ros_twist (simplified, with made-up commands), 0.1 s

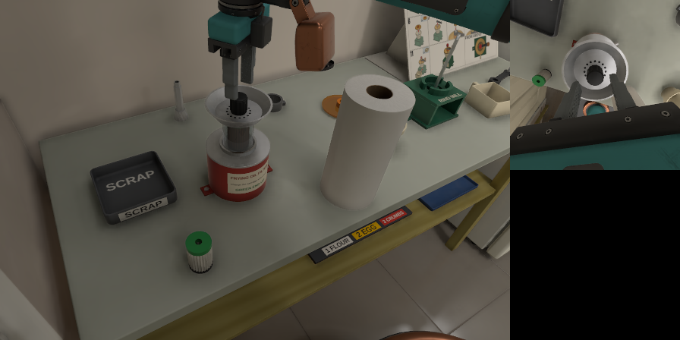R 485 465 232, 0 0 -100, 86 -51 0, 47. Camera -35 499 541, 71 -9 -70, -9 -100 5

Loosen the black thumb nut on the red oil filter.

twist: {linear: {x: 0.005, y: -0.001, z: -0.085}, angular: {x: 0.00, y: 0.00, z: 0.00}}
gripper: {position: 0.047}
